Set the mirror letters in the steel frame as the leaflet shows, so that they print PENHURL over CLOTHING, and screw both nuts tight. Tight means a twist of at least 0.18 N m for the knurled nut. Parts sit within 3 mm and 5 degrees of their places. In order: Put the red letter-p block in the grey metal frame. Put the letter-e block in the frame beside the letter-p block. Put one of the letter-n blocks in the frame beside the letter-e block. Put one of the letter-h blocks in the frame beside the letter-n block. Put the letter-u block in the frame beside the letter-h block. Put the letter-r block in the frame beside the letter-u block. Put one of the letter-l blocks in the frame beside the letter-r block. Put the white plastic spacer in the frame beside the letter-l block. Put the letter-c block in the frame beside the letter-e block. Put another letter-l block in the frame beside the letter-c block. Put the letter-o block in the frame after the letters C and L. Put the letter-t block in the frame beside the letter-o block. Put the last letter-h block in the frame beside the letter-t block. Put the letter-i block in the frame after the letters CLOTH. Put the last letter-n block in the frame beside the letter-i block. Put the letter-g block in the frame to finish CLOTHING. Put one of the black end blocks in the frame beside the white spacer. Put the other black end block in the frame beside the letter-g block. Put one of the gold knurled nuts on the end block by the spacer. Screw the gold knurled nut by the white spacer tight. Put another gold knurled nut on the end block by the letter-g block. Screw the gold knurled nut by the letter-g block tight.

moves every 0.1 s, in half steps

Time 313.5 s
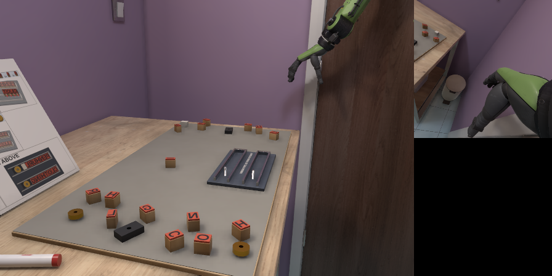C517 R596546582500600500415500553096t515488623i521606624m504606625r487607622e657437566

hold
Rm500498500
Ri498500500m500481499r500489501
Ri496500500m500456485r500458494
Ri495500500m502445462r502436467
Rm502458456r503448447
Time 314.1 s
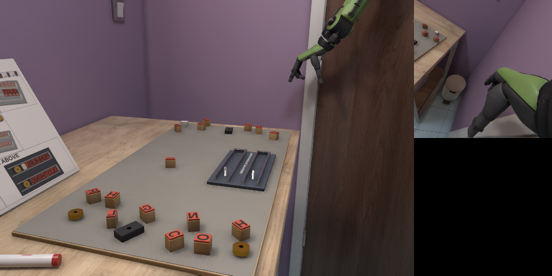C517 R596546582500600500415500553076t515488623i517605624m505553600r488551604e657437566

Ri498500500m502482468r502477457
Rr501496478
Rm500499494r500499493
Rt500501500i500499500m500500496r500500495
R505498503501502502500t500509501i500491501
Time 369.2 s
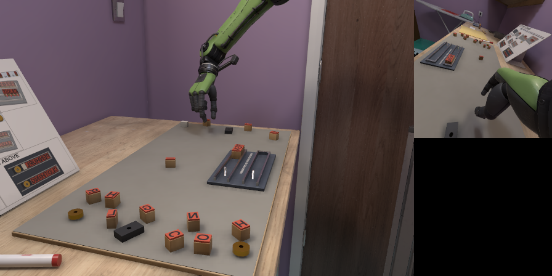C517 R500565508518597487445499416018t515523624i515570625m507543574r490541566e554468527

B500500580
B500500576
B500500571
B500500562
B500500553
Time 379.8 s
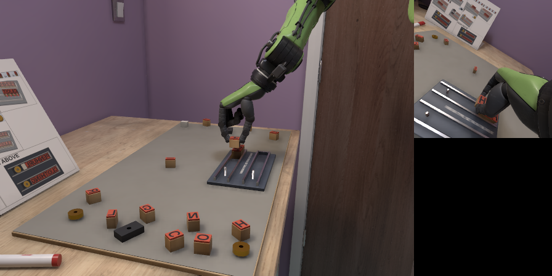C517 R517563449498599489404501528009t515530624i515563625m507545563r490543556e576477501

R502518506
R504522507499500502500
R502522506
R501516502
R500510500
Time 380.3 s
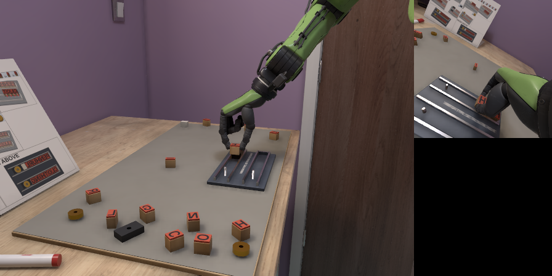C517 R518568450497599488404501528009t515530624i515563625m507545563r490543556e585485499

hold
hold
hold
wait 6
R499502498502504501500
R501504496
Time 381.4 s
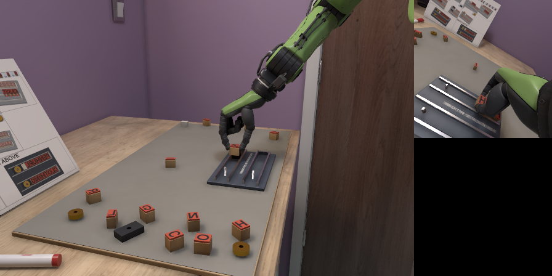C517 R517569450497599489404500529009t515530624i515563625m507545563r490543556e587488498

R501506496501504502500
R500508500
R501510502
R500512500
R500512500
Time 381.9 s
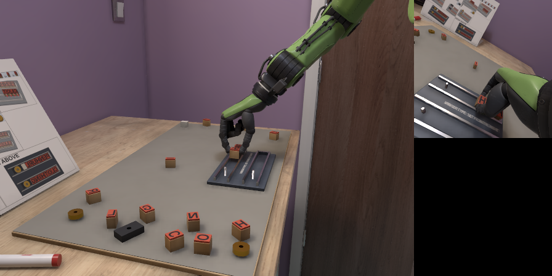C517 R517571450496599489405499530009t515530624i515563625m507545563r490543556e592494495

R500512500
R501508502
R501504504
R502502506
hold
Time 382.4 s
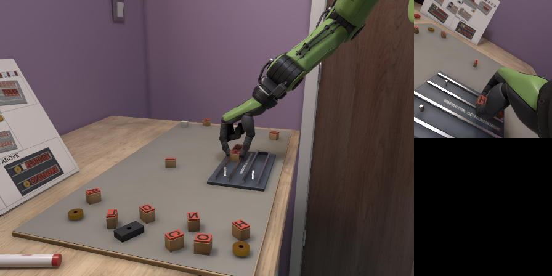C517 R518573450496599489405499530009t515530624i515563625m507545563r490543556e594495494

hold
hold
Rt501510497i501491497
Rt501500500i500499500
R500500500500500500500t500498500i500501500
Rt500497500i500502500
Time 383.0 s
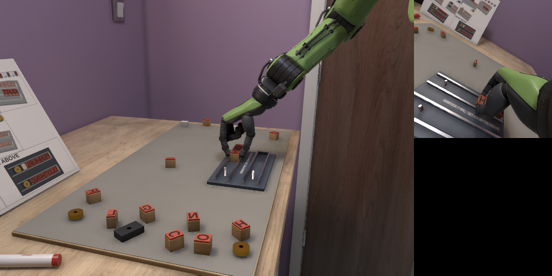C517 R518573451496599489405499530011t515528624i515564626m507545563r490543556e593495495

Rt500497500i500503500
Rt500495500i500506500m500500502r500499503
Rt500497500i500505500m500499505r500499505
Ri500503500m499498507r500499505
R500500500m499499507r500499506
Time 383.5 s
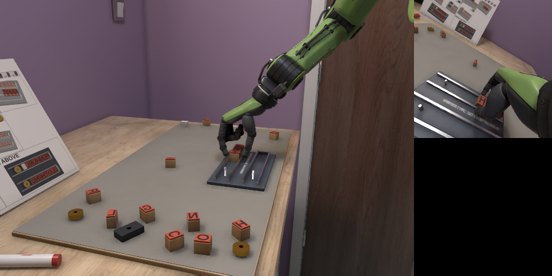C517 R518573451496599489405499530018t515524624i515570626m507544568r490541560e593495495

Rm499500506r500499505
R500494500m500500502r500499504
R500484500m500500502
R499474502502500499500r500500501
R493468506503500497500r500500501
